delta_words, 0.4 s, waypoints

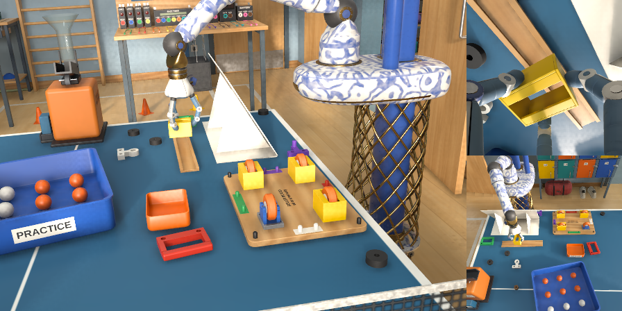R -189 473 1484, 0 100 1, 57 1 -82, 55, tips 0 -34 146, 29 18 146, -34 20 146. Base. Camera 566, -2 37 93, 100 5 0

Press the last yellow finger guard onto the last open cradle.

R near 1 tipaway 0 close 15t500522493i479487491m526482490 B525548499
